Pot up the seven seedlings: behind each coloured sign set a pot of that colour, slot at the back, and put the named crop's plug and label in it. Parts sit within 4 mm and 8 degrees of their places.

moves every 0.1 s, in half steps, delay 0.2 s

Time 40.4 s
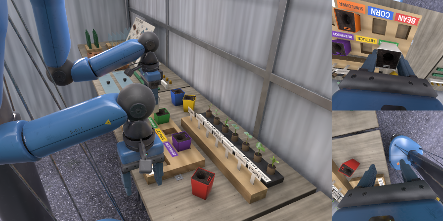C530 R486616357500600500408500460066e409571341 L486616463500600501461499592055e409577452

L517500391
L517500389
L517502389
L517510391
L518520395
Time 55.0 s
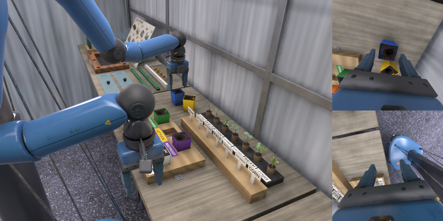C530 R486616357500600500408500460066e409571341 L513628527500600499592500540067e450567479

L500510498
L502520498
L502534498500502500500
L502544500
L502540500
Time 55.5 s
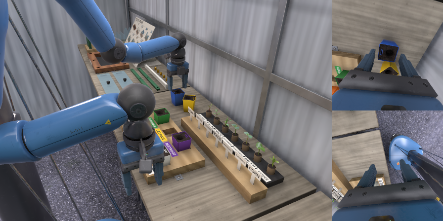C530 R486616357500600500408500460066e409571341 L514632527500600500592500540067e451567479

L500526500
L500510500
L500502500
hold
hold
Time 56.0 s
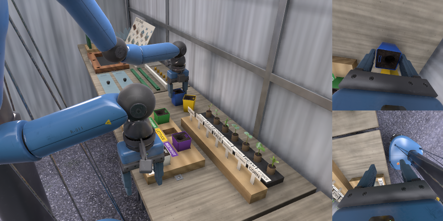C530 R486616357500600500408500460066e409571341 L514639527500600499592501539067e451566479

L500498500502500500497
hold
L500500500500500500500
L500500500500500500497
hold
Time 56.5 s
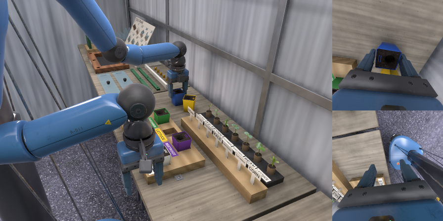C530 R486616357500600500408500460066e409571341 L514639527500600500592500539064e451566479

L500500500500500500497
hold
L500498500500500500497
hold
L498500500500500500497
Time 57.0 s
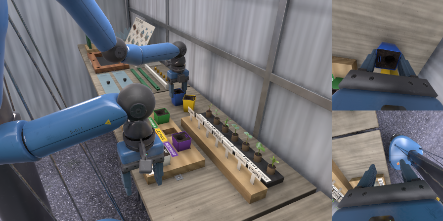C530 R486616357500600500408500460066e409571341 L514639527500600500592500539055e451566479

hold
hold
L500490500
L500476500
L500474498
L500486498
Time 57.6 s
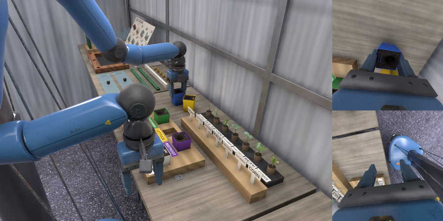C530 R486616357500600500408500460066e409571341 L514638527500600500592500539055e451567479

hold
L500498500
hold
L497494496500496500500
L495484491500488500500
L489466479500474500500
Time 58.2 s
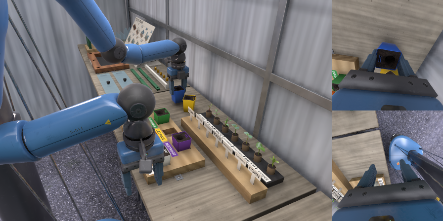C530 R486616357500600500408500460066e409571341 L514635527500600500592500539055e450567478

L481444466500458500500
L476430455500446500500
L472426447498438500500
L470434446498434500500
L470452446498432500500
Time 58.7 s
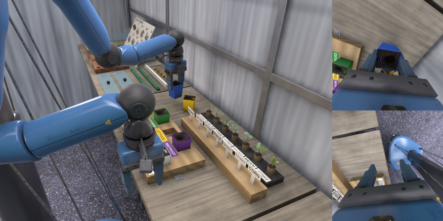C530 R486616357500600500408500460066e409571341 L509622518500600501572499570055e443571471

L472472445498432500500
L472486445498432502500
L472494445500432502500
L470498446500434500500
L470498446500434500500
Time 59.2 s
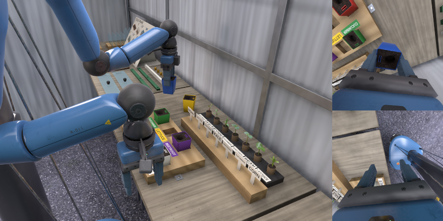C530 R486616357500600500408500460066e409571341 L502612503500600500515500599055e434575463

L470498446498432500500
L470500448498432500500
L472500447500432500500
L472500447500434500500
L470500446500434500500
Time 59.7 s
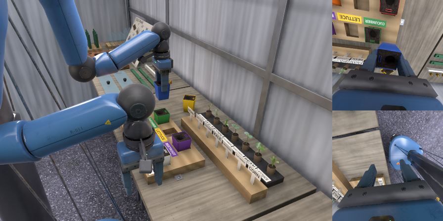C530 R486616357500600500408500460066e409571341 L494612488500600500453500588055e423577456

L470500446500432500500
L472502445498432500500
L472510447498432498500
L470518448500432500500
L470528446500432500500
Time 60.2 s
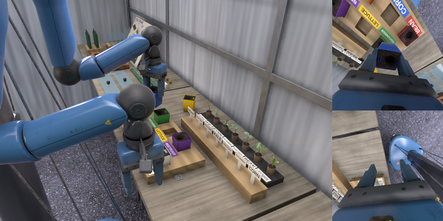C530 R486616357500600500408500460066e409571341 L486613473500600500409500542055e411577451

L470540446500434500500
L473546449498436500500
L475548453498440498500
L479542463500450498500
L486528474500466500500
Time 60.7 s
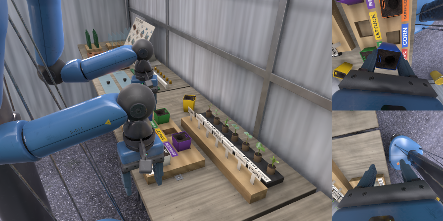C530 R486616357500600500408500460066e409571341 L479623458500600500402500481055e399575452

L492514487498482500500
hold
L500500500
hold
hold
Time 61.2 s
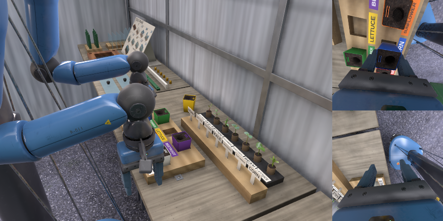C530 R486616357500600500408500460066e409571341 L476629453500600500408500460055e396575453

L500508498
L500520498
L500532500
L500536500
L500530500
L500520500
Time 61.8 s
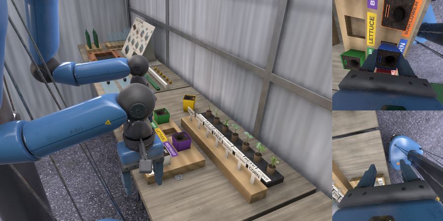C530 R486616357500600500408500460066e409571341 L476634453500600500408500460055e396575453

L500510500
hold
hold
L500500500500500500511
hold
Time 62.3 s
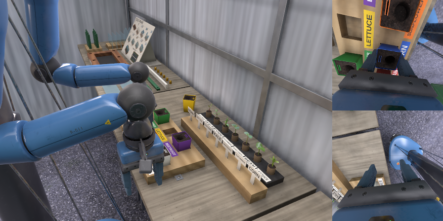C530 R486616357500600500408500460066e409571341 L476638453500600500408500460055e396575453

hold
hold
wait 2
L500494500
L500482500
L500468500
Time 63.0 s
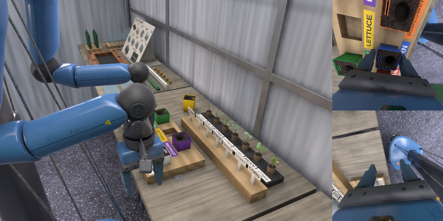C530 R486616357500600500408500460066e409571341 L476637453500600500408500460066e396575453

L502454502
L514456514500504500500
L531472534500512500500
L548486554502518502500
L562496566502522502500
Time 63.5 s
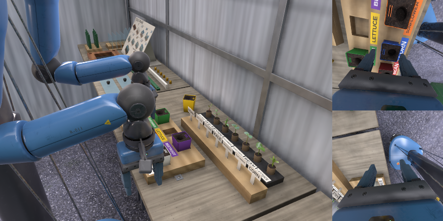C530 R486616357500600500408500460066e409571341 L479628457501600500407500464066e400576452

L569500573500524500500
L569502577500524500500
L569502575500526500500
L569500573502526500500
L569500575502524500500
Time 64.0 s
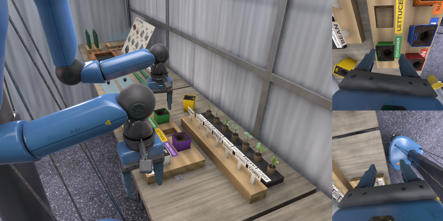C530 R486616357500600500408500460066e409571341 L497628477500600499401499486066e421577454

L569500575502524498500
L569500575500526498500
L569500573500526500500
L566500569502524500500
L560500564502520500500
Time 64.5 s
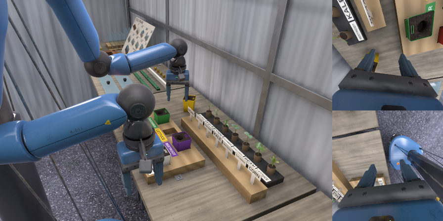C530 R486616357500600500408500460066e409571341 L516628498500600500401500511066e443572465

L545500550500516500500
L529498532500512498500
L514498516502506498500
L505498505
hold
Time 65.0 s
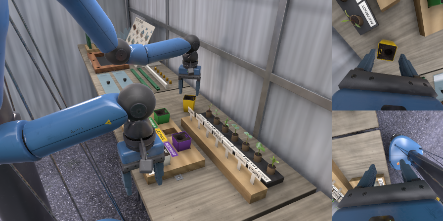C530 R486616357500600500408500460066e409571341 L527628510500600500403500524066e456566473

L500500500
hold
L500504500
L502514500
L502528498500502500500
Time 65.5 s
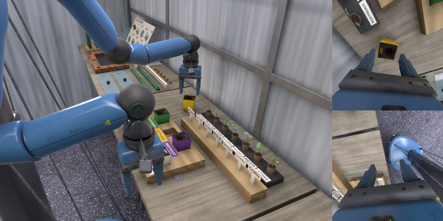C530 R486616357500600500408500460066e409571341 L527629510500600500403500524066e456566473

L500542498
L500542498
L500532500
L500518500
L500506500
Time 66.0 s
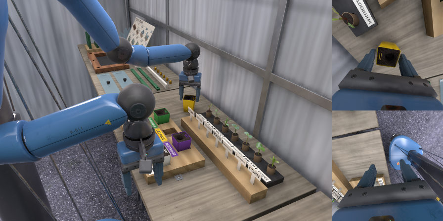C530 R486616357500600500408500460066e409571341 L527638510500600500403500525066e457565474

L500500500
hold
hold
L500500500500500500497
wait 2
L500498500
hold
L500498500500500500497
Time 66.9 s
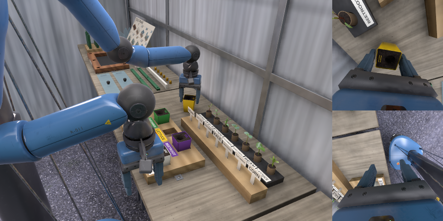C530 R486616357500600500408500460066e409571341 L527639510500600500403500525063e457565474

hold
L500500500500500500497
hold
L500500500500500500497
hold
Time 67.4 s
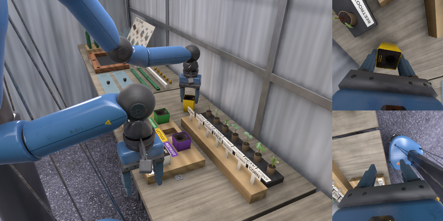C530 R486616357500600500408500460066e409571341 L527639510500600500403500525057e457565474

L500500500500500500497
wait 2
L500490500
L500476500
L500474500
L498486498
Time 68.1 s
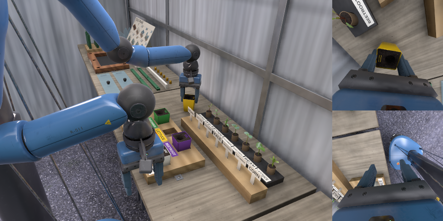C530 R486616357500600500408500460066e409571341 L527637510500600500403500525055e457565473

hold
hold
hold
L499490496500498500500
L496476488500496500500
L489458477500492500500
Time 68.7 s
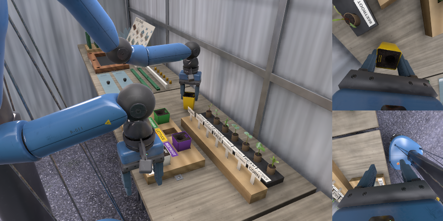C530 R486616357500600500408500460066e409571341 L527635510500600500403500525055e456566473

L485442466500488500500
L479432450500484500500
L473432439500480500500
L470442428498478500500
L467454420498474502500
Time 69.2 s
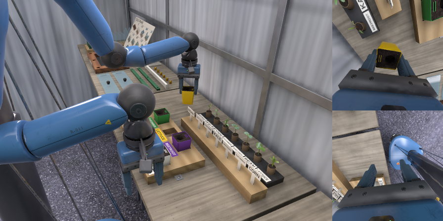C530 R486616357500600500408500460066e409571341 L524621500501600501401501514055e449570467

L464472414498472502500
L463490410498470500500
L461506409500470500500
L461518411500472500500
L464534416498472500500
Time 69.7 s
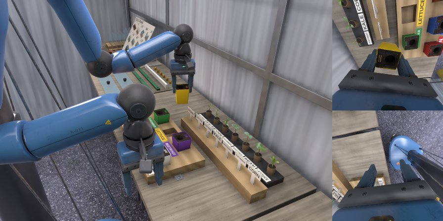C530 R486616357500600500408500460066e409571341 L514612477500600500401500488055e438575457

L467546422498474500500
L472552433500478500500
L478550446500482500500
L487538465498488500500
L491524481498494500500
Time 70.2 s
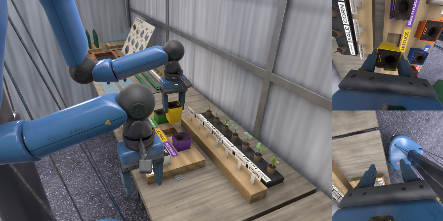C530 R486616357500600500408500460066e409571341 L506624456500600501407500465055e426577453

L495510493
hold
hold
L502508498
L502520498
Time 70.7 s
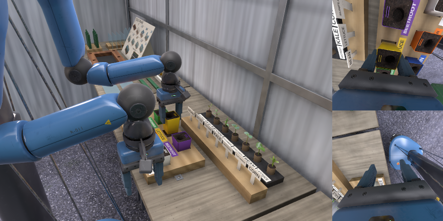C530 R486616357500600500408500460066e409571341 L504628452500600500408500460055e424577453

L500532500
L500536500
L500530500
L500520500
L500510500
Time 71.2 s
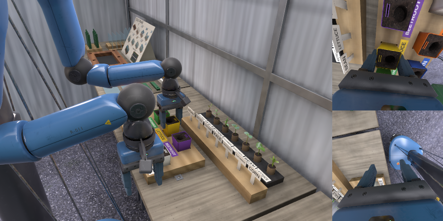C530 R486616357500600500408500460066e409571341 L504636452500600500408500461055e424577453

hold
hold
L500500500500500500511
hold
hold
hold
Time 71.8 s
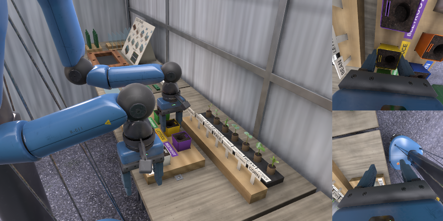C530 R486616357500600500408500460066e409571341 L504638452500600500408500461055e424577453

hold
hold
L500492500
L500480500
L501462504
L503440508
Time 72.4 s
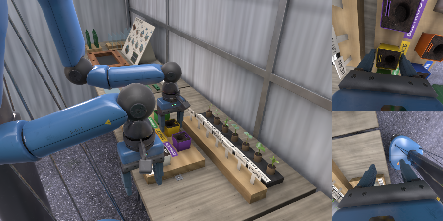C530 R486616357500600500408500460066e409571341 L504636452500600500408500461066e424577453

L515438520498500498500
L527458537496500499500
L547480548494500499500
L573494548492500497500
L593498542491500495500
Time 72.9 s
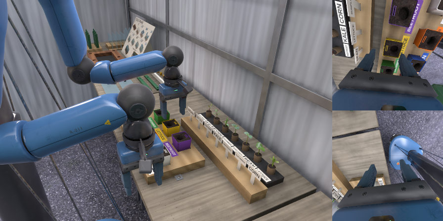C530 R486616357500600500408500460066e409571341 L509624458501600498408500461066e431576454

L600500534492500497500
L603498528492500497500
L604498524491500495500
L600500520493500495500
L592504519493500495500
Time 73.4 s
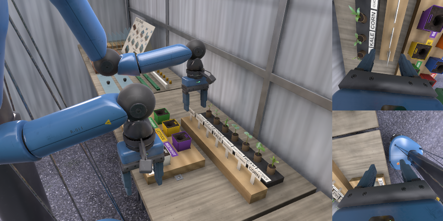C530 R486616357500600500408500460066e409571341 L535624468504599489408499461066e457568461

L571510514
L540518509497500496500
L516518502
hold
hold
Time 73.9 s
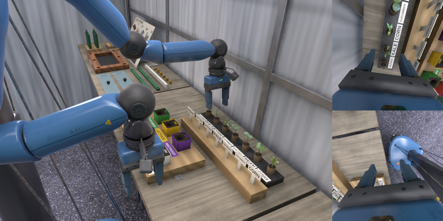C530 R486616357500600500408500460066e409571341 L553627473506599484408500461066e472557465

hold
hold
hold
L500514500500500500468
L500530498
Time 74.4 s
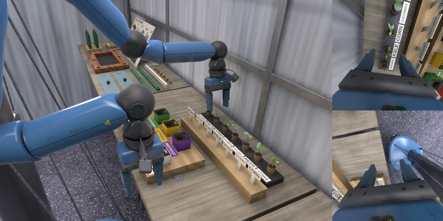C530 R486616357500600500408500460066e409571341 L553627473507599484408500461066e472558465

L500548498
L502558498
L502550500500500500500
L500534500
L500516502
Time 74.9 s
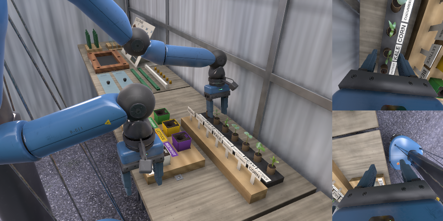C530 R486616357500600500408500460066e409571341 L554638472507599484408500461042e476554466

L498504500
hold
hold
L502498500500500500497
hold
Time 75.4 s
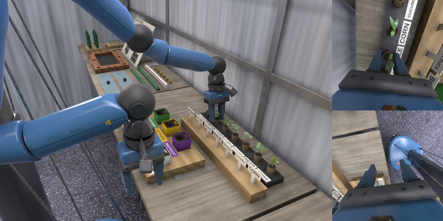C530 R486616357500600500408500460066e409571341 L553642472507599484408500461034e477553466

hold
hold
L498500500500500500497
hold
L500500500500500500497
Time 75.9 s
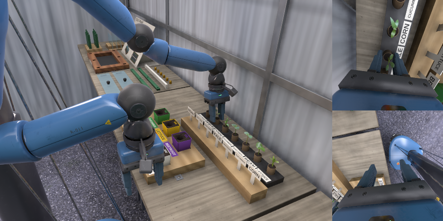C530 R486616357500600500408500460066e409571341 L554642472507599484408500461028e478553466

hold
L500498500500500500497
hold
L500496500
L500478500
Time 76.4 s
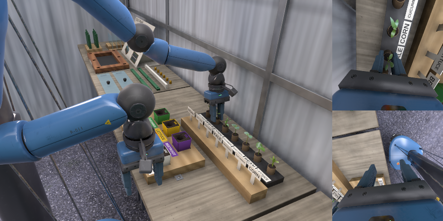C530 R486616357500600500408500460066e409571341 L554642472507599484408500461024e478553466

L500462500
L498470500
hold
hold
hold
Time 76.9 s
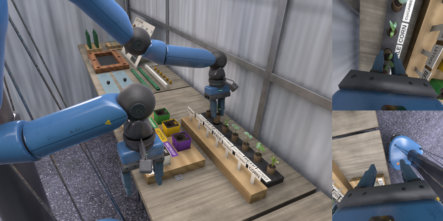C530 R486616357500600500408500460066e409571341 L554636472507599484408500461024e475555465

L495490495
L488476486
L474458473
L462440463
L453432452
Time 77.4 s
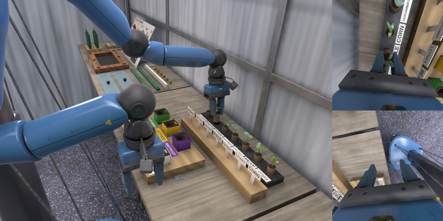C530 R486616357500600500408500460066e409571341 L552632470507599484408500461024e469560463

L446432443
L438448434
L431470427
L427488423
L425496424
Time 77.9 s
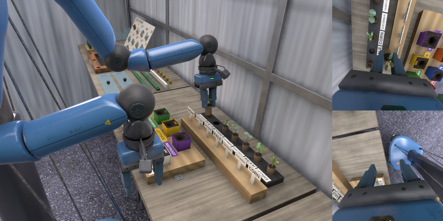C530 R486616357500600500408500460066e409571341 L538616455507599485408501461024e452570456

L424500422
L424500422
L424502422
L427504423
L427510423
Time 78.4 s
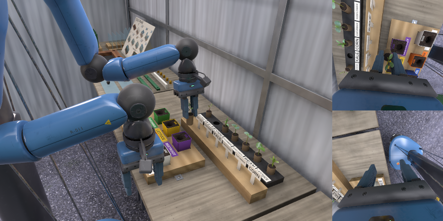C530 R486616357500600500408500460066e409571341 L517615433507599485408500461024e434576450

L429518425
L434526433
L443530441
L460524459
L476516475
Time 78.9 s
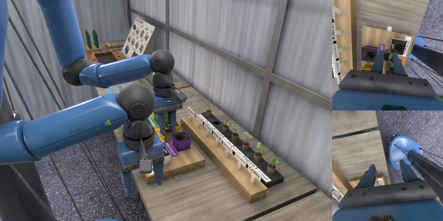C530 R486616357500600500408500460066e409571341 L498620413507599485408500461024e420577451

L490508487
hold
hold
hold
L500508500
